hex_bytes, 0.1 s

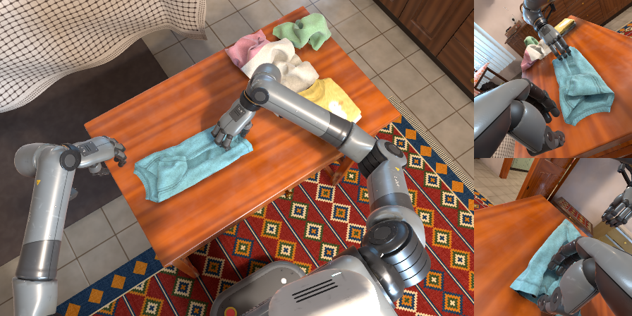R -17 1045 461, -5 100 -3, -80 -6 -60, 46, tips 17 16 124, 26 78 125, 6 78 125, -15 78 121. L -338 959 348, 0 100 1, -75 0 -66, 24, tips 17 -27 123, 25 -67 124, 6 -67 125, -14 -67 121. Base. Camera 1834, -1 93 36, 100 1 0

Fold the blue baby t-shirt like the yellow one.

7FC80481580080080085F800800800800800800800800800800800800800800800800800800C20800800800800800800800800800800800800800800800
